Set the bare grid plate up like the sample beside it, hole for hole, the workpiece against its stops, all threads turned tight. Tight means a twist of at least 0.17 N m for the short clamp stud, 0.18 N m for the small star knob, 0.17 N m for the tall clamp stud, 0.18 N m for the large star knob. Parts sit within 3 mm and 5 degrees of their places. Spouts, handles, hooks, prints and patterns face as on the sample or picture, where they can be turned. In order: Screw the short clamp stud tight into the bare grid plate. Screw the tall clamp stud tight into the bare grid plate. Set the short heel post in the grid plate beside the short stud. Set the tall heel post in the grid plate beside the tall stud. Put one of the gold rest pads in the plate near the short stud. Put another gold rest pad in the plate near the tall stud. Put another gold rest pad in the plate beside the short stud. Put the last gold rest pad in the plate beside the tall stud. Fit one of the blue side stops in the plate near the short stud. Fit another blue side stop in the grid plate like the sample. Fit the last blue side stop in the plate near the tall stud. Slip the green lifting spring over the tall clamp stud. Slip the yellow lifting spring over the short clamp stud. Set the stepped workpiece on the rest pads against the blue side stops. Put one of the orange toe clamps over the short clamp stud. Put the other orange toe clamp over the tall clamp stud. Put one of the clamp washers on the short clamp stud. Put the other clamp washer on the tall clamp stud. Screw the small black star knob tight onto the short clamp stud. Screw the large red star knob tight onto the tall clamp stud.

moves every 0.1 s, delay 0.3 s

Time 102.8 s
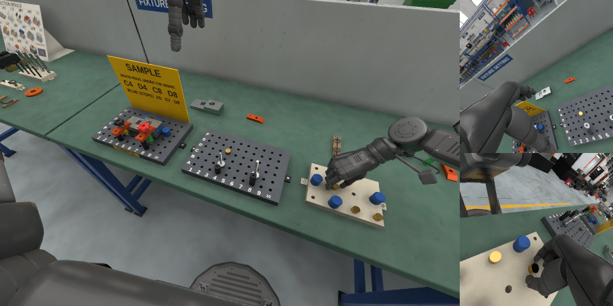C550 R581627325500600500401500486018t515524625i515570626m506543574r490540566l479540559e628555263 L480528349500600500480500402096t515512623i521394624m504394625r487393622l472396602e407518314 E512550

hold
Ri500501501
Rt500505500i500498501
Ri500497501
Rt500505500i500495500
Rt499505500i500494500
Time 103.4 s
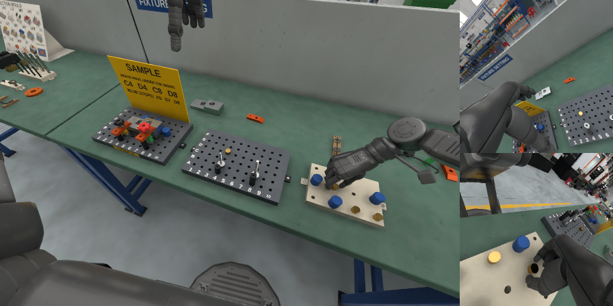C550 R581627325500600500401500486017t516524624i515569625m506543574r490540566l479540559e628555264 L480528349500600500480500402096t515512623i521394624m504394625r487393622l472396602e407518314 E512550

R500500499t499504500i500493500
Rt499500500i500493500
Ri501492499
Ri501492499
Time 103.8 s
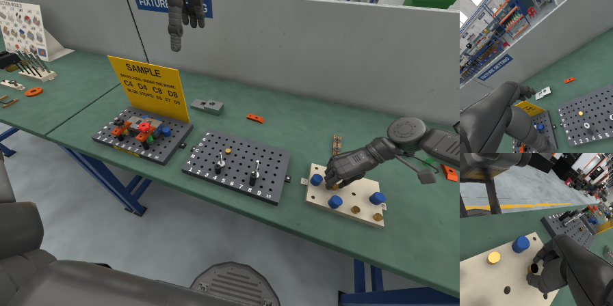C550 R581627325500600500401500486011t516529625i515566626m506543574r490540566l479540559e628555264 L480528349500600500480500402096t515512623i521394624m504394625r487393622l472396602e407518315 E512550

Rt501507498i501494498
Rt502515496i502490496m500500498r500500498l500500499
Rt502521494i503485494m500500497r500500497l500500497
Rt502520494i503482494
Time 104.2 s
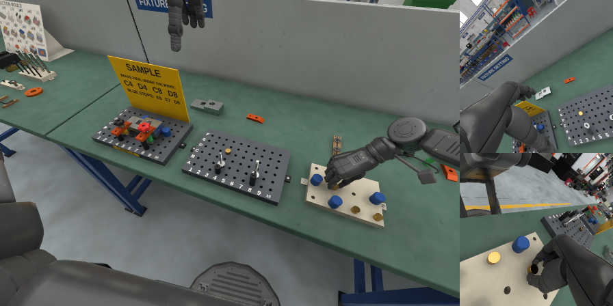C550 R581627325500600500401500486009t515528625i515560626m506543574r490540566l479540559e628555263 L480528349500600500480500402096t515512623i521394624m504394625r487393622l472396602e407518314 E512550

Ri503482493m500500497r500500497
Rm500500497r500500497l501501498
Rm500500497l501501498
Rt502518494m500500497r500500497l501501498
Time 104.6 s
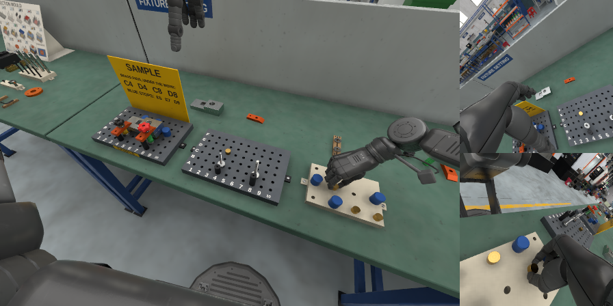C550 R581627325500600500401500486006t515531624i516560626m506544572r490540563l479540557e628555263 L480528349500600500480500402096t515512623i521394624m504394625r487393622l472396602e407518314 E512550

Rm500500497l500500498
Rm500500497r500501497l500500498
hold
Rm500500497r500501498l500501498
